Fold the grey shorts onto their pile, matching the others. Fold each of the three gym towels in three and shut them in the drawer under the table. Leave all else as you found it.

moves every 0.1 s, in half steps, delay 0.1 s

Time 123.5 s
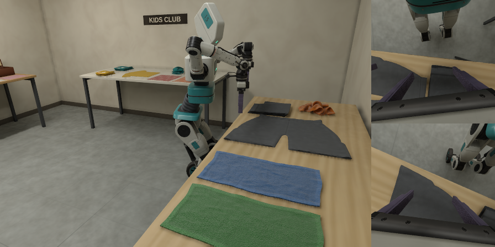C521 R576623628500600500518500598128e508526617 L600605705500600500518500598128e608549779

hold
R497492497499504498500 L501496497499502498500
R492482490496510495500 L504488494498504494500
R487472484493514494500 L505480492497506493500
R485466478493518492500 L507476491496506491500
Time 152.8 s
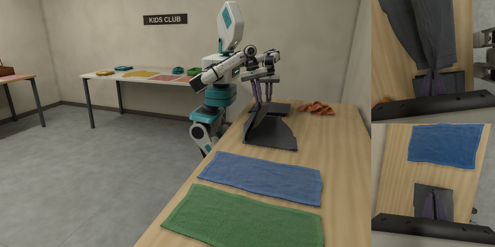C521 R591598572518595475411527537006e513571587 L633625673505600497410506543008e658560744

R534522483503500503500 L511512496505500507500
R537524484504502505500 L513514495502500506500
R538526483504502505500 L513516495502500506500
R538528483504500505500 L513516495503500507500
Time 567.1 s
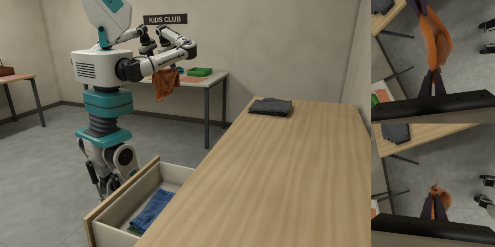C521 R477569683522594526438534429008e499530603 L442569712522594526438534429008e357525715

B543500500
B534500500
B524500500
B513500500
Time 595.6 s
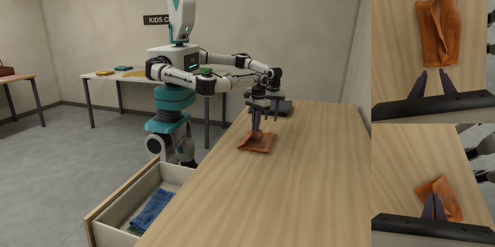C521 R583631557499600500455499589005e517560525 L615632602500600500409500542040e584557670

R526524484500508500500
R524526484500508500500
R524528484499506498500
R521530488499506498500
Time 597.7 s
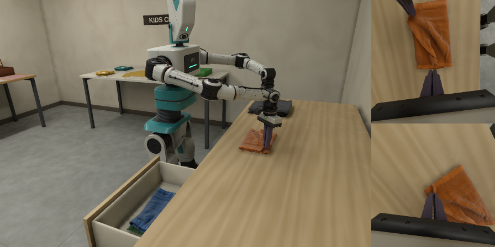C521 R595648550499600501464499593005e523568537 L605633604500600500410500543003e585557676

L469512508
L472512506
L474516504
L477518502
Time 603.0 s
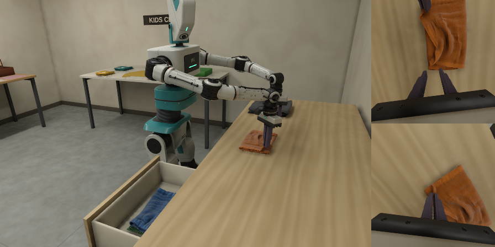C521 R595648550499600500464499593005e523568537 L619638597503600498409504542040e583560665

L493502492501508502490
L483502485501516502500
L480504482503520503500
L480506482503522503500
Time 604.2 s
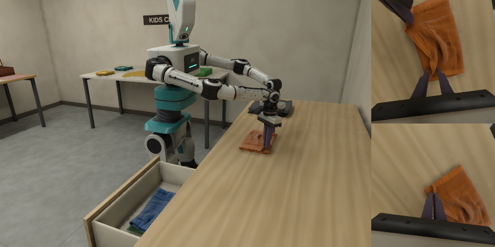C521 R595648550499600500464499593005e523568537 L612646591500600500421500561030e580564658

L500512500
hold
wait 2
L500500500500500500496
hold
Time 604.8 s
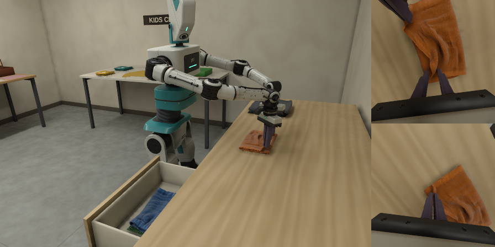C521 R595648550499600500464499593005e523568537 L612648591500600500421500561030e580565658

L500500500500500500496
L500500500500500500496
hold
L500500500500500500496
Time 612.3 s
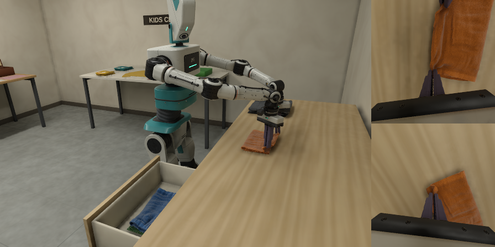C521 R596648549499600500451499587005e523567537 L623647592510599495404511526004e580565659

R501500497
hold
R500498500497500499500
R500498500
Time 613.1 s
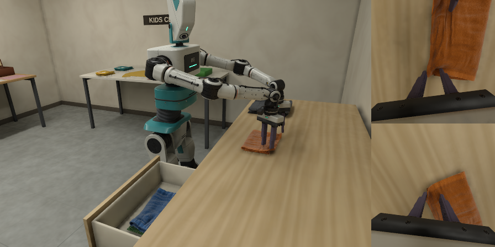C521 R596646549500600499448501586042e523566536 L623646592509599496404510527042e581564659

R500468504500484500500 L496472500501508502500
R499472503500482500500e501480491 L494474500501508504500
R497482503500480500500 L492480501503506503500
R497486503500478500500 L490486502503506503500
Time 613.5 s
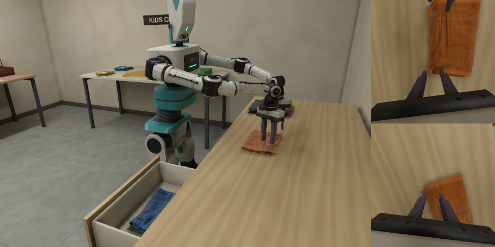C521 R596640550500600499437501578042e523563535 L622640592507600496406508532042e581562659

R496488506501476502500 L487488501501508504500
R494490507500476500500 L484490504501508504500
R493492509500474500500 L481492505502508506500
R492494507500472500500 L478494504502508506500
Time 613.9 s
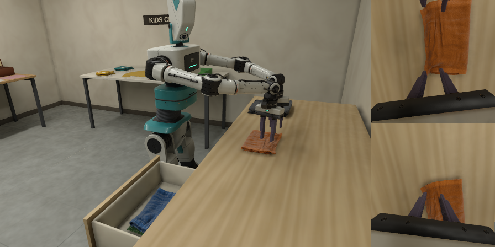C521 R595638551500600499424501565042e522562533 L618638592504600498408505538042e582561660

R490496508500472500500 L476494505502506506500
R490496508500472500500 L476496505504506505500
R493498509501474502500 L478498504504506505500
R496500506501484502500 L486500503501504504500
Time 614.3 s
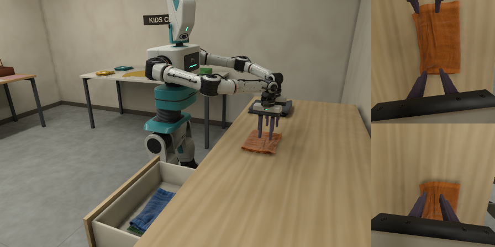C521 R593637553500600499412500548042e521562532 L613637593501600500409501542042e582560661

R499500503500494500500
hold
R500500500
B501500500
B509500500
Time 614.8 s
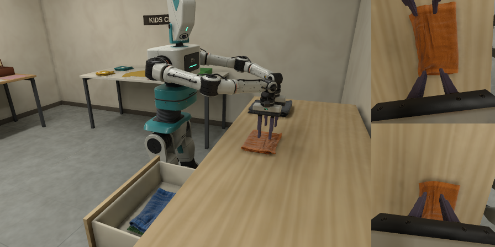C521 R593637553500600499411500545042e521562531 L613637594500600500410500543042e582560662

B522500500
B531500500
L504504499 B528500500
B515500500
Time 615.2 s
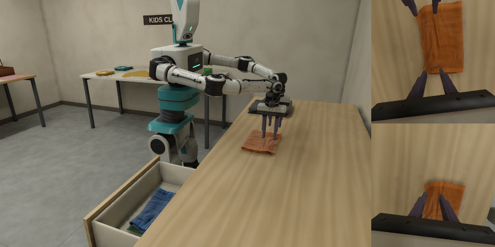C521 R602638549500600499411500545042e531562527 L622638589500600500410500543042e592560657

hold
hold
hold
hold
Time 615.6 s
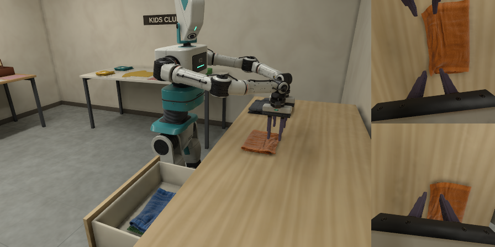C521 R603637548500600499411500545042e532562527 L623637589500600500410500543042e593560657

hold
hold
R494504500501498504504 L494504500501500504504
R490510502505498507500 L489510498503500507500
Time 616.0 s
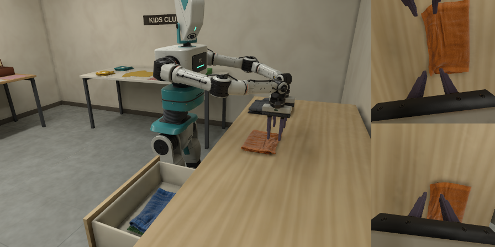C521 R603637548500600499411500545042e532562527 L623637589500600500410500543042e592560656

R486516503505498509500 L486516497504500509500
R484518504504498509500 L484518498505500509500
R484520504504498509500 L485520499505500507500
R486522503505498509500 L487522499503500507500
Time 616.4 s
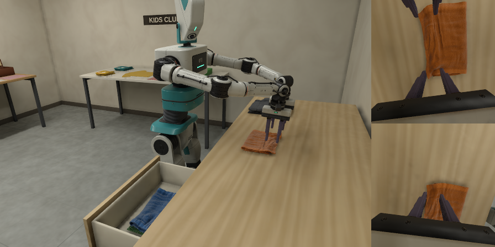C521 R600640549494600503410494544042e532564528 L620640588494600503410493542046e591562653

R488524502505498507500 L487526501503500507500
R491526504502498506500 L490528502504500505500
R493528503502500506500 L493526503504500505500
R494528502 L495526504
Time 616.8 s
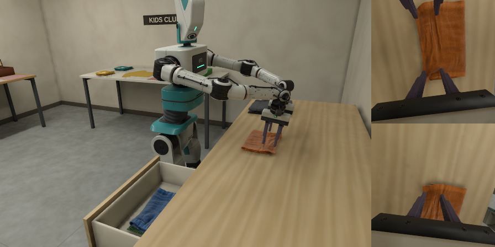C521 R598646549488599506410487542046e533567530 L618646589489599506410487542046e589565649

R496526501501500502500 L496526501501500502500
R498522501501500502500 L498522501501500502500
L498512501
R500504500
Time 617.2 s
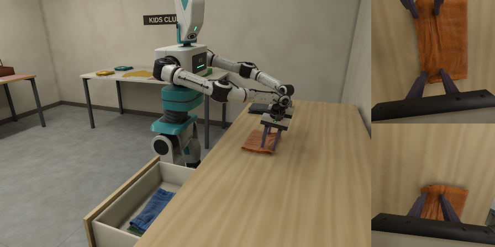C521 R597652550486599507411484542046e534570533 L617651589486599507411484542046e587568647

hold
hold
L500502500
R500504500 L500506500
R500506500 L500508500
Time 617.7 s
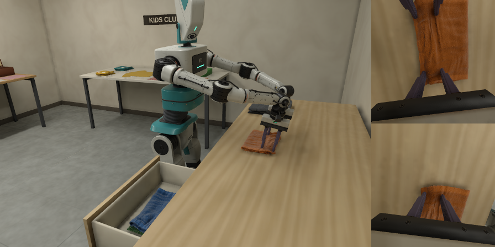C521 R597652550486599507411485542046e534570533 L617652589486599507411485542046e587568647

R500506500 L500508500
R500506500 L500508500
R500506500 L500508500
R500506500 L500508500
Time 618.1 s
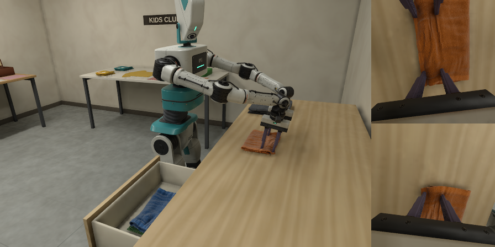C521 R597653550486599507411485542046e534570534 L617653589486599507411485542045e587569646

R500506500
R500506500 L500508500
R500506500
R500508500
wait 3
R500506500501500502497 L500508500501500502497
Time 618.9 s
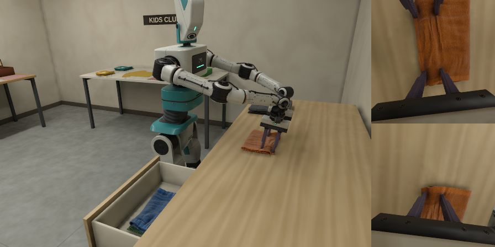C521 R597653550487599506411485542046e534571534 L617653589487599507411485542045e587569646

R500506500501500504500 L500508500501500504500
R500508500502500506500 L500508500502500506500
R498508501502500506500 L498508501502500506497
R498506501502500506500 L496508501502500506497
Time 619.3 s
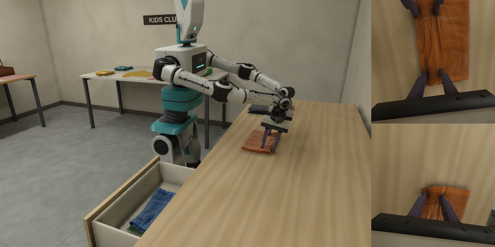C521 R597653550485599507411483542043e535571536 L617653589485599508411483542042e586569644

R496506501502500506497 L496508501502500506500
R496508501502500506500 L496508501502500506497
R496506501502500506497 L497510503502500506500
L497510503501500504497
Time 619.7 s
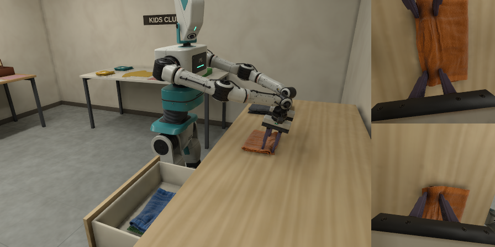C521 R597653550482598508411480542037e536570539 L617653589482598508411480542037e584569641

R496508501501500504497
L495508504501500504497
R496508501501500502497
L496508501503500501497
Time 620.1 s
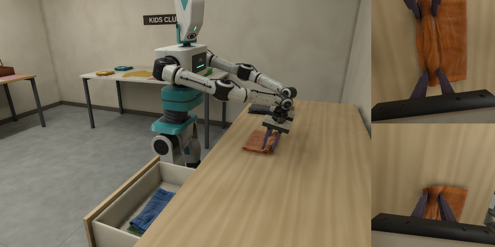C521 R597653550481598509412479542032e537570541 L617653589481598509411479542031e583569639

R497508499501500502497
L496508501501500502497
R498506501501500502497
L499508503501500502497
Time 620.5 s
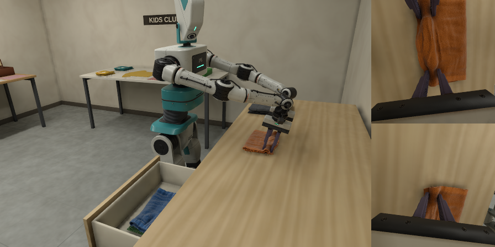C521 R597653550481598509412479542026e537570541 L617653589481598509411479541027e583569639

R498506501500500500497
L498508501500500500497
R497506499503500501497
L499508503501500502497
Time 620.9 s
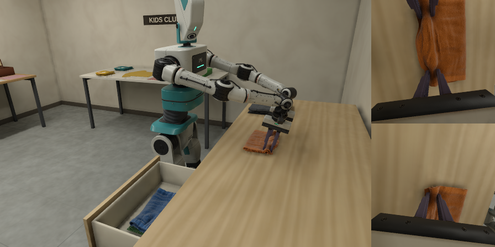C521 R597653550481598509412479542022e537570541 L617653589481598509411479542022e584569639

R498506501500500500497
L498508501500500500497
R500506500500500500497 L498508501500500500500
L501506502500500500497
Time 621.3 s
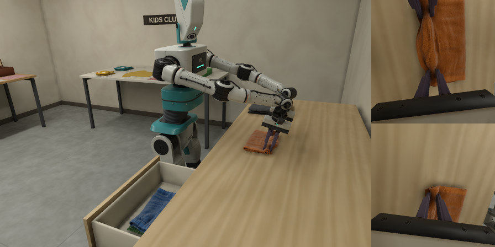C521 R597653550481598509412479542019e536571540 L616653589481598509412479542020e583569639

R499506498501500502497
L501508502501500502497
R500506500500498500497
L501508502500500500497
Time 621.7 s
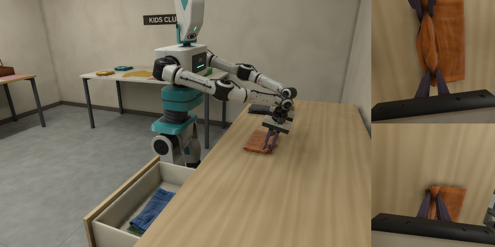C521 R597653550480598509412478541017e537570541 L616653589480598509412478542018e583569638

hold
hold
hold
R500506500500500500493 L501508502502500499493
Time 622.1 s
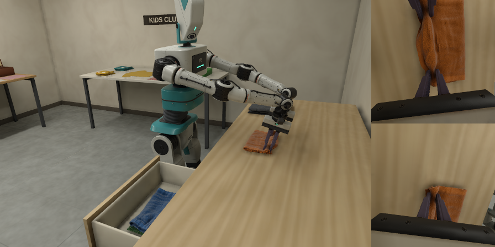C521 R597653550481598509411478541017e537571541 L616653589480598509412479542017e583569639

R500508500
L501508502500498500494
hold
R502508499500500500494 L503510501500500500500
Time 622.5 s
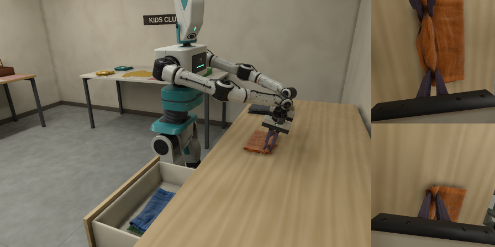C521 R596653550481598509411478541015e537571541 L616653589480598509412478542013e583569639

hold
L501510502500500500495
hold
hold
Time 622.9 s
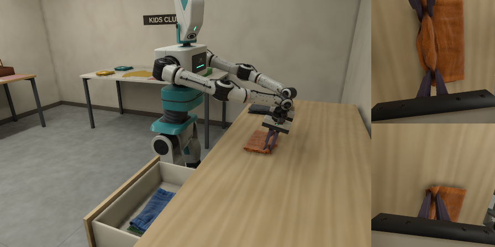C521 R597653550480598509411478541015e537571541 L616653589480598509412478542013e583569639

R500502500499502498500 L501502502501498497500
R500494500 L501496502
R498486501499500498500 L499488503500498496500
R496478501499500496500 L496480501499500496500
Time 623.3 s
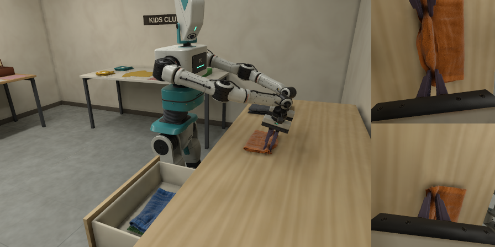C521 R596652550482598509412480542015e536570537 L616652589482598509411480541013e586568643

R494472502498500494500 L494474502499500496500
R493470503498500494500 L493470503499498496500
R493468503498500494500 L491468505498498494500
R491464504498500494500 L490464506495500493500
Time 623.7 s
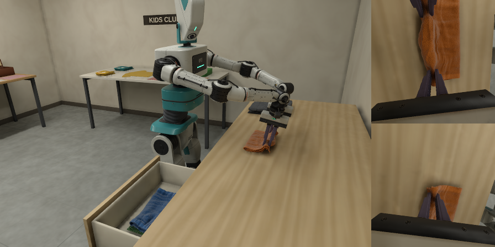C521 R595647551486599507411484542015e533569531 L615647590485599508410483541013e589566648

R487460505498498494500 L487460505495500493500
R483456507497498493500 L483456507497498493500
R479454508495500491500 L480452510496498491500
R478452511495500491500e481476467 L478452511494498490500
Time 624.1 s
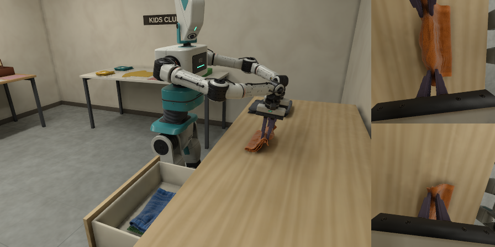C521 R592637552492600504410491542015e529565523 L612638592492600505409490541013e593562658

R478454511496498491500e481474469 L478454511495498491500
R479456508496498491500 L478456511497500493500
R481460507497500493500 L479458508497500493500
R483462507497500493500 L481462507497498493500
